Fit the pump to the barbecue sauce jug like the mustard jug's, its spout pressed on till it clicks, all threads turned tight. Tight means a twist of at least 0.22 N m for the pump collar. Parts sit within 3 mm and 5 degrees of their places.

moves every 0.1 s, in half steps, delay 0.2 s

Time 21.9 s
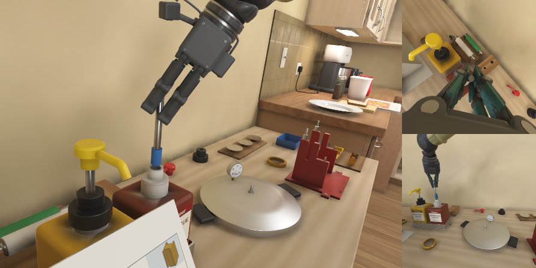C518 R486527362449586501502500600010e610445428

Re496508505
R500506500
hold
hold
R500522500
R497542499
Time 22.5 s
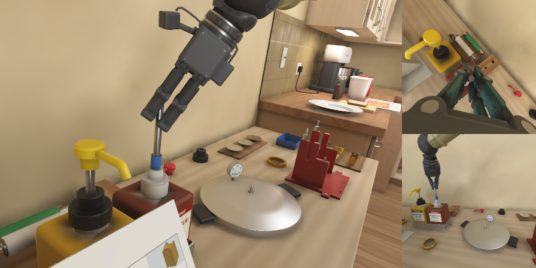C518 R486530362449586501502500600010e609447429

R497556499
R496560500
R496558500
R496552500
R496542500
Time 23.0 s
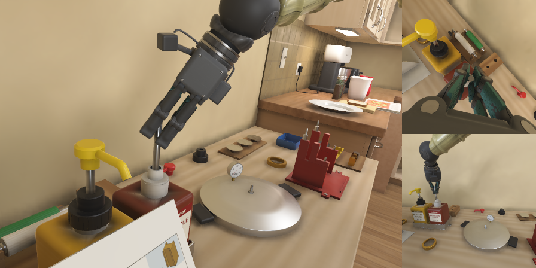C518 R486538362449586501502500600010e607450429

R496532500
hold
hold
R498512501
R501506502500500500529
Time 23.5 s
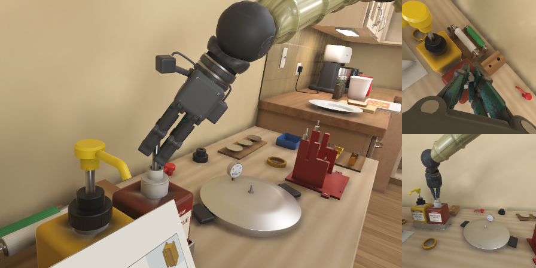C518 R486545361449586501502500600010e604452430

R501504502
hold
hold
R501498497
hold
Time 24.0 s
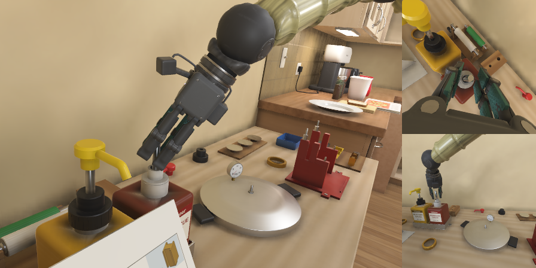C518 R486546362449586501502500600039e605452430

hold
hold
R500474500
R500450500
R502440499
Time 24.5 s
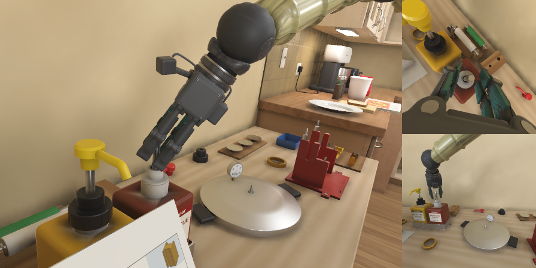C518 R486543362449586501502500600039e606451430

R500442500
R501454513501500497500
R506470527503498496500
R511482549503494496500
R515490567503492494500
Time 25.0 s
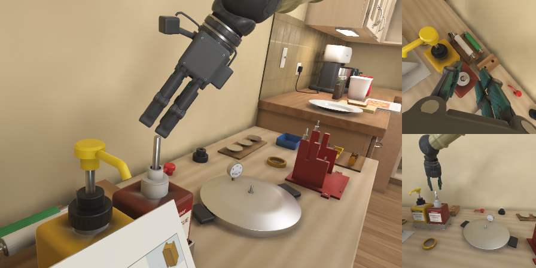C518 R487531364450586501502499600039e610447429

R519502586504490491500
R522514596506488490500
R524524599508486489500
R524528599509484488505
R521532598508484486500
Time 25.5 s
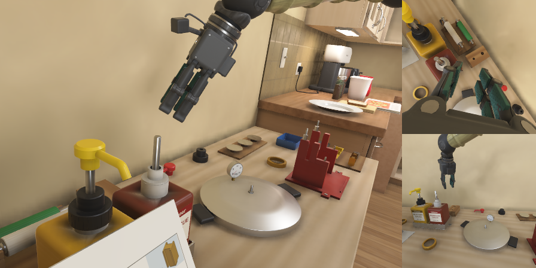C518 R492532388457590501490495599039e622454442

R523536597507484487504
R522538596507482487500
R522540593507480484503
R521540594507480484500
R521542591507482487504
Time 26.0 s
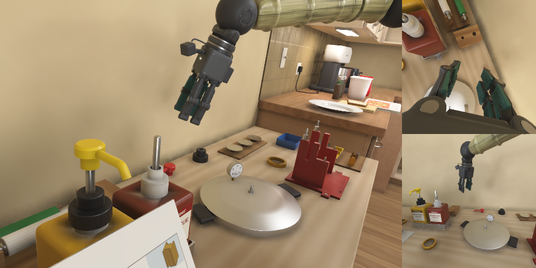C518 R499542415469595500472491596051e630465451

R522544593507482487500
R522544593506480485503
R521546594506480485500
R520546592504482486503e504540516
R520546589504482486500e502542515
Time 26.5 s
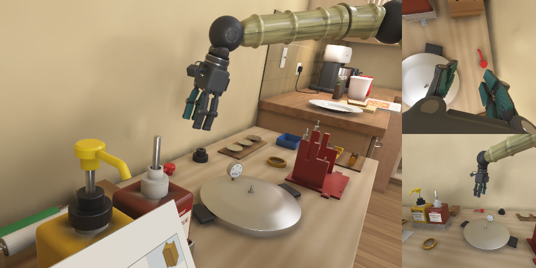C518 R505554441482598500453491588058e633474457

R523548590504482486504e498538513
R520548589502482487500e496534509
R520550588503484489500
R518548584501486490500
R519546579501488490500
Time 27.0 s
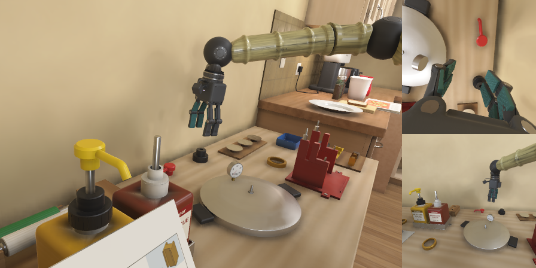C518 R510566464493600499439496579065e633483460

R517540566502490495500
R512534553503492496500
R508528535503496496500
R504526519501498497500
R502524508
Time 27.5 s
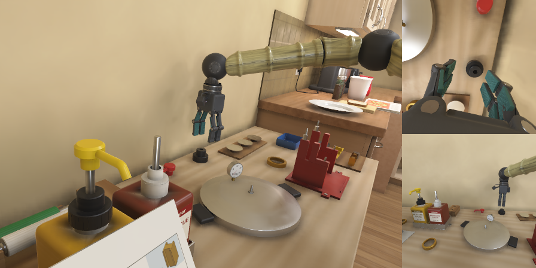C518 R515578484500600500432500573065e630493461

R501522502
R499512498
hold
R499498498500500500503
hold
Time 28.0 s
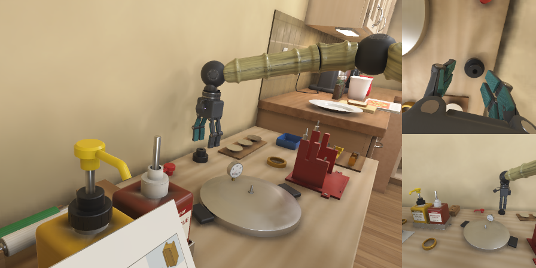C518 R515583485501600500431501573065e629495461

hold
hold
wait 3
R490512506502500499493
R479526512502500499490
R483538510500500500500
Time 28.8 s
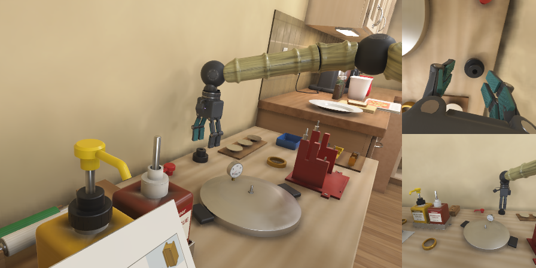C518 R514584485501600500431501573068e628496461

R493540504
R500530500
R502520499501500502485
R499510498
hold
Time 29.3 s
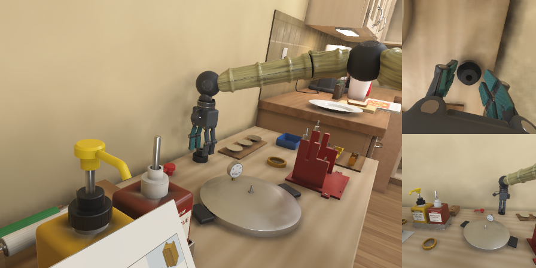C518 R512593487501600500431501573047e625501461

hold
R500498500500500500460
R502500499500500500460
R502500499500500500466
hold
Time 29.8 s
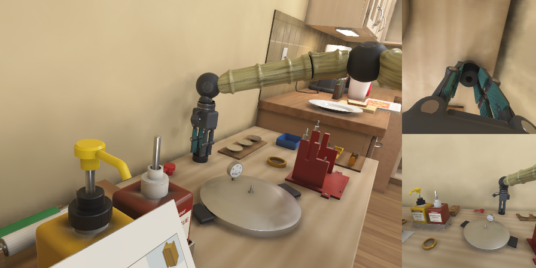C518 R512593487500600500431500573033e625501461

R499496498
R499482498
R499466498
R499462498
R501472497
R499486498
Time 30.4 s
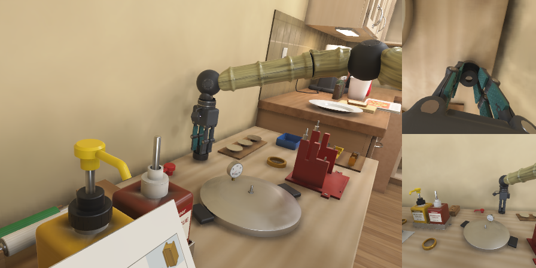C518 R512590487500600500431500573032e625499461

hold
R499498498
hold
hold
R500498500
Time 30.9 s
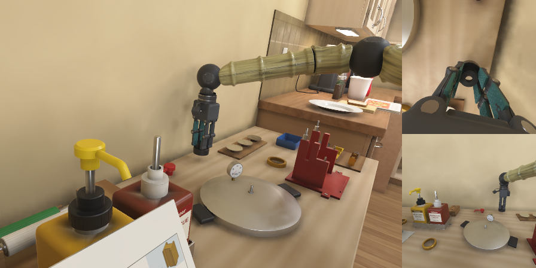C518 R512586487500600500431500573032e626498460

hold
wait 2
R510484476500490500500
R519468452500480500500
R522452425500468500500
R517442403500458500500
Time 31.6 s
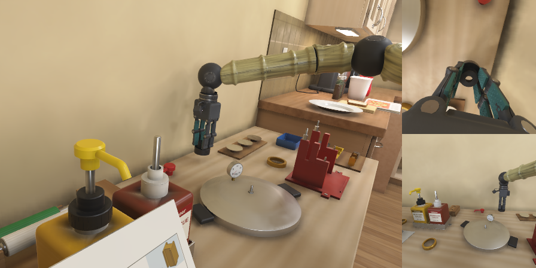C518 R514583482500600500426500567032e629495461

R508438392499448498500
R503438388499442498500
R497438385499438498500
R493440385499434498500
R488440385499430498500
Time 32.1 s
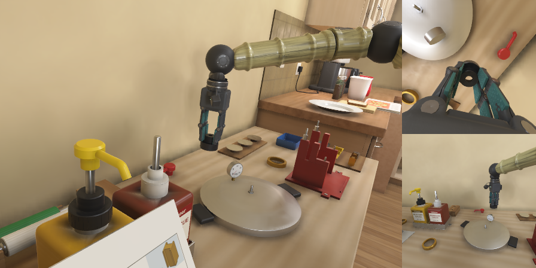C518 R516566453500600501403500524032e634484460

R485442384497428499500
R482440386497426499500
R480442387499426498500
R477444386499426498500
R475444386500426500500
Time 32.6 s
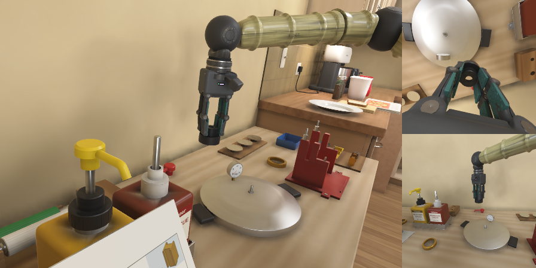C518 R512550422500600501410501457032e627476455

R473444387498426501500
R470444386497428499500
R465448389499434498500
R461450389500436500500
R458452393498440501500
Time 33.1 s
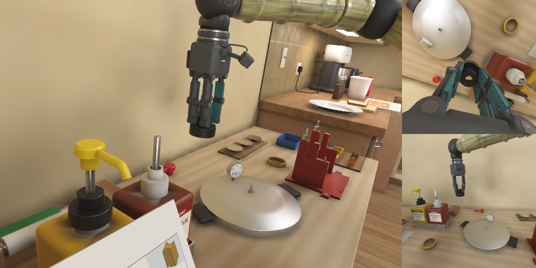C518 R504535391501600500458501409032e611471445

R458456400498448501500
R455468415500458500500
R455478429500466500500
R458488450498476501500
R464496469499484503500
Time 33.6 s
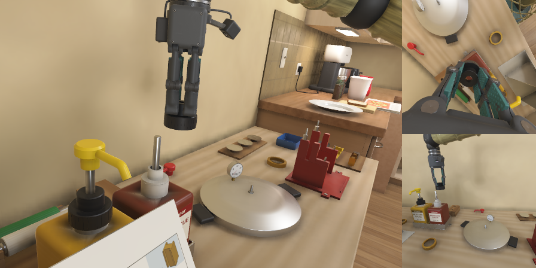C518 R492525365501600501504500400032e593468430

R476512486501492502500
R488530495500496500500
R495546498
R498552501
R500544500
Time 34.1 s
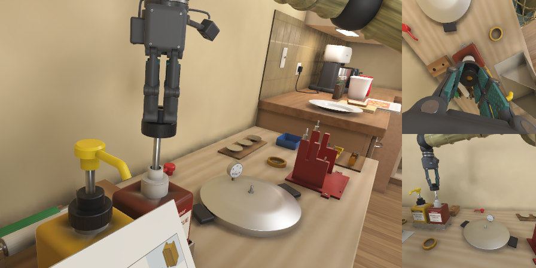C518 R486530361501600500512500401032e587471427

R502530499
R502514499
hold
hold
hold
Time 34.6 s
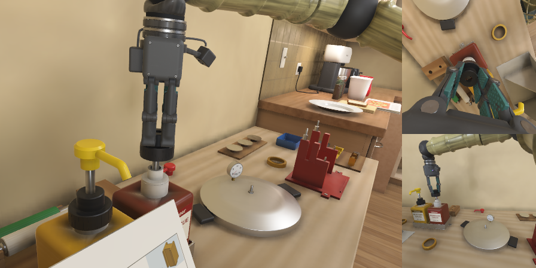C518 R486537361501600500512500401032e586475428

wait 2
R498500501
R498502501
R498508501
R500512500
R500516500
R500516500
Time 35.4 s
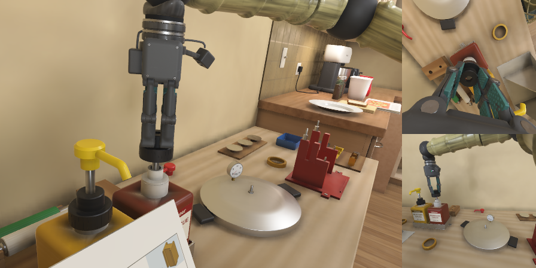C518 R486539361501600500512500401032e586475428

R502510499
hold
hold
hold
hold
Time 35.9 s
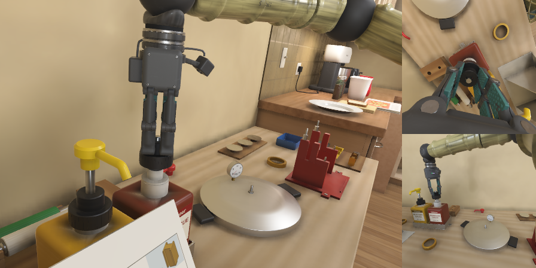C518 R486541361501600500512500401032e586476428

R502516499
R501534497
R501538497
R499530498
R502524499
R502520499500508500500
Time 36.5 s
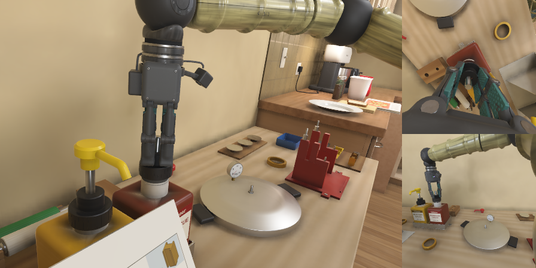C518 R486547361501600500512500401032e585479429

R500512500500544500500
R500506500500584500500
R500506500500602500500
R500506500500604500500
R500506500500606500500
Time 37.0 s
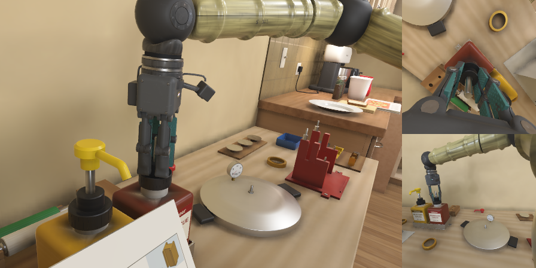C518 R486551361500600500469500405032e585477428

R501506502502606499500
R501506502502606499500
R501506502502606499500
R501506502502606499500
R501506502502606499500
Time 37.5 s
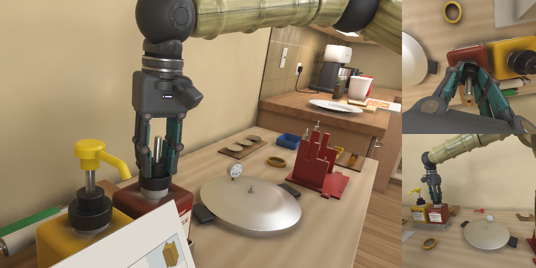C518 R486551361500600500403500474032e586468424

R503506501502606499500
R503506501502604499500
R503506501501606497500
R503506501501608497500
R504504500501610497500
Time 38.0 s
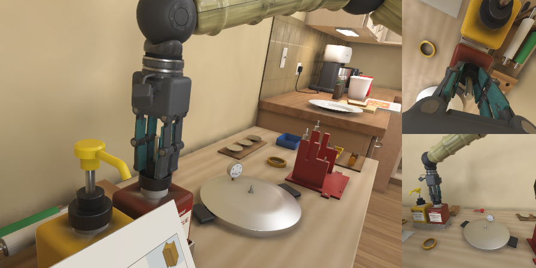C518 R486551361499600500420500560032e587460419

R504504500501610497500e499452457
R504504500501610497500
R504504500501612497500
R503504498500616496500
R505504497501618497500e497454437
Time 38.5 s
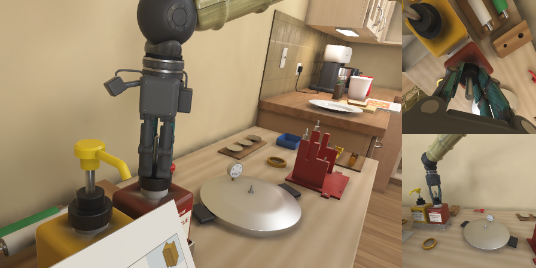C518 R486551361499600500510500600032e587448410

R505504497501618497500
R505504497501616497500e497454429
R505504497501616497500
R504504495501616497500
R503504496501616497500e492466413
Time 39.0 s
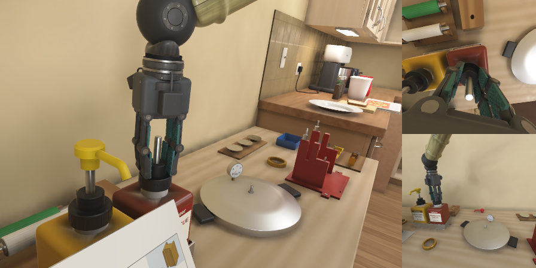C518 R486551361499600500593501536032e587436394

R503504496503616496500
R503504496502616495500
R503504496500586496500
R503504496501540497500
hold
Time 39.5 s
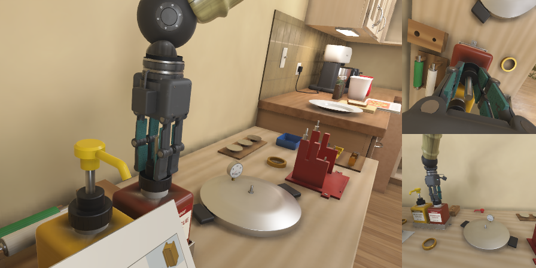C518 R486551361499600500575501434032e586427372

hold
R501504497499498498519e498506513
R501502497499490498500e498510533
R502500499499454498500e500520562
R499498503499418498500
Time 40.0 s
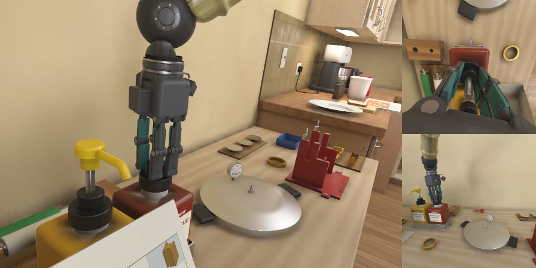C518 R486551361500600500563500423044e586427371

R499498503500402500500e503542599
R499496503498396501500
R499498503498394501500
R500500500500392500500
R501500497500392500500
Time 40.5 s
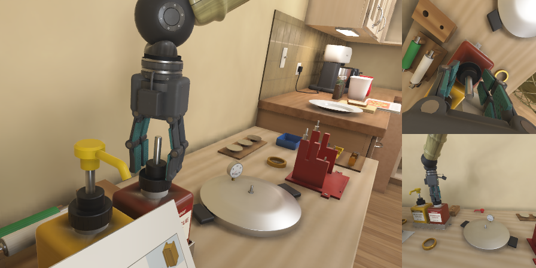C518 R486551362500600500600500494051e587437395

R500500500498394501500
R501500502498392501500
R500500500500392500500
R499500498500394500500
R499500498499394498500
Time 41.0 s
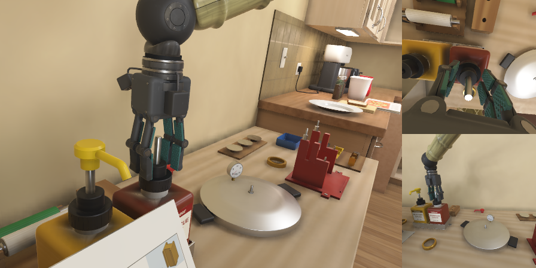C518 R486551362500600500555500583051e587450411

R500500500499392498500
R500500500498392501500
R500500500498392501500e500538528
R502500499500396500500
R500500500500398500500
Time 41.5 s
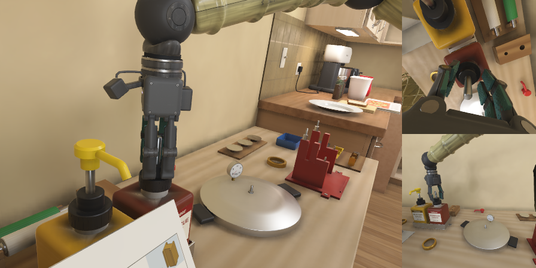C518 R486551362500600500457500590051e586462420

R500500500499396498500
R500500500499396498500
R499500498498396501500
R499500498498398501500
R500500500500398500500
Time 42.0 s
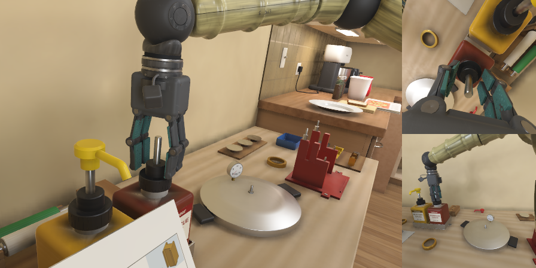C518 R486551362501600500401501514051e586472426

R500502500500418500476
R502500499500458500500
R502500499500488500500
hold
hold
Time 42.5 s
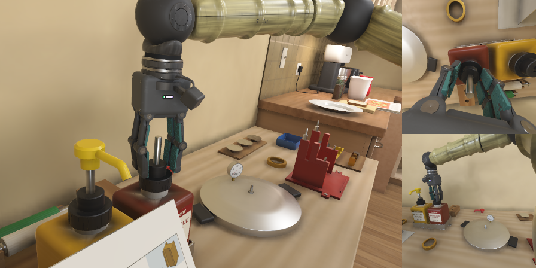C518 R486551362500600500414500449036e585477428

hold
R502500499500522500500
R502500499500562500490
R502500499500592500500
R500500500502604499500
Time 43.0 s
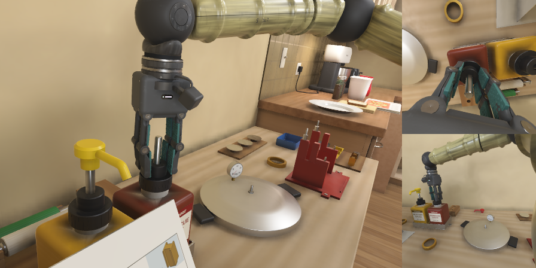C518 R486551362500600500405500467034e585476427

R500500500502604499500
R499500498502602499500
R497502499502604499500
R497502499502604499500
R497502499502604499500
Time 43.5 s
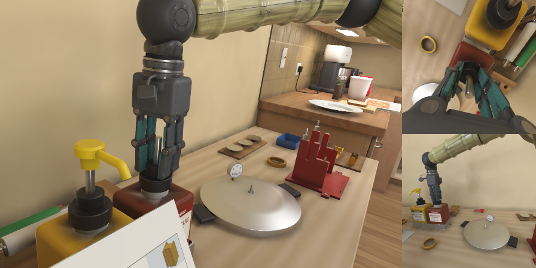C518 R486551362501600500421500561034e586467423

R496502500502606499500e503454469
R496502500501608502500
R496502500503610501500
R497502502503608501500
R497502502503608501500
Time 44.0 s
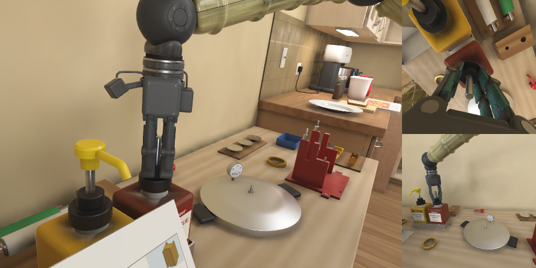C518 R486551361501600499511500599034e587455415

R497502502503610498500
R497504504503610498500
R497504504503610498500e499450441
R498504505503608498500
R498504505505610497500
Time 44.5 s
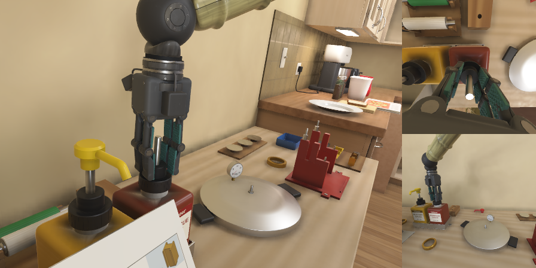C518 R486551361500600498591501541034e587443404

R500504504505610497500
R500504504503610496500
R502504503503608496500e493464422
R503504505503600496500
R502504503503562496500
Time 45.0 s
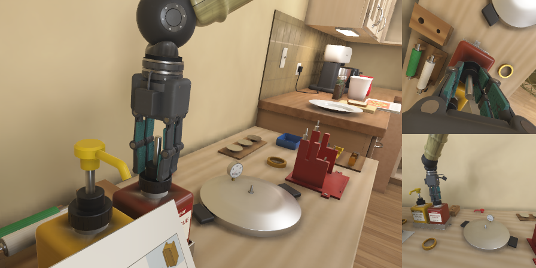C518 R486551361499600499581500442034e587432386

hold
R504504503501504497500
hold
hold
R504504503501496497518
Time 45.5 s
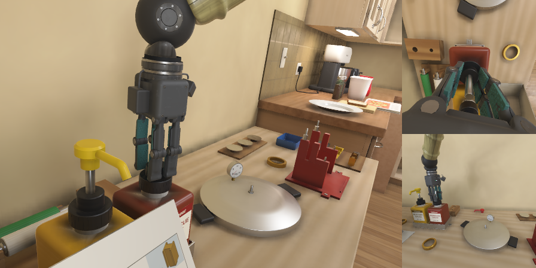C518 R486551361499600500562500421034e586429380

R504504503501486497500
R501502502499448498500
R497498499500408500500
R497498499500390500500e502534568
R499496498498386501500
